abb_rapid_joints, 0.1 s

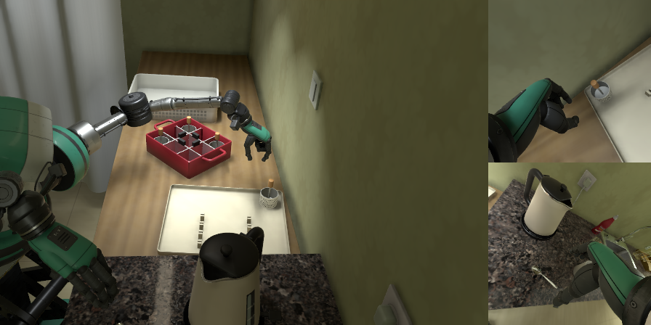R joints 136 59 -67 105 -91 105 -135, 500 -238 310, 0 0 -100, 100 0 0, 96, tips 15 -12 123, 21 106 124, 4 106 125, -13 107 122, -28 104 102. L joints -44 110 77 71 84 -69 17, 638 532 142, 0 0 -100, -96 -29 0, 18, tips 15 -24 124, 15 -70 126, 7 -43 74, -10 -40 66, -21 -39 59. Torso joints 105. Base. Camera 880 -678 960, -19 80 -56, 96 28 8
T_ROB_R: MoveAbsJ [136.1,58.7,-67.2,105.2,-91.3,105.5,-134.8], vmax, fine, tool0;
T_ROB_R: g_MoveTo 96.0;
T_ROB_R: Set_thumb [14.9,-12.0,123.1];
T_ROB_R: Set_index [21.1,105.7,124.2];
T_ROB_R: Set_middle [3.9,106.3,125.3];
T_ROB_R: Set_ring [-12.5,106.7,121.6];
T_ROB_R: Set_little [-28.2,104.4,102.2];
T_ROB_L: MoveAbsJ [-43.8,109.5,76.7,71.1,83.5,-69.3,17.5], vmax, fine, tool0;
T_ROB_L: g_MoveTo 17.7;
T_ROB_L: Set_thumb [14.6,-23.8,124.4];
T_ROB_L: Set_index [14.9,-69.9,125.5];
T_ROB_L: Set_middle [6.7,-43.2,74.5];
T_ROB_L: Set_ring [-9.7,-40.2,66.0];
T_ROB_L: Set_little [-20.9,-39.4,59.4];
Set_torso [104.7];
Set_base [0.0,0.0,0.0];

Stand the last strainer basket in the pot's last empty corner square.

T_ROB_R: MoveAbsJ [136.0,58.8,-67.2,105.2,-91.3,105.4,-134.8], vmax, fine, tool0;
T_ROB_L: MoveAbsJ [-45.9,118.3,75.0,65.4,82.6,-67.2,24.1], vmax, fine, tool0;
T_ROB_L: g_MoveTo 17.4;
T_ROB_L: Set_thumb [14.8,-24.5,124.4];
T_ROB_L: Set_index [14.5,-69.9,125.4];
T_ROB_L: Set_middle [6.6,-43.2,74.1];
T_ROB_L: Set_little [-21.0,-39.4,59.2];
Set_base [0.2,0.0,0.0];
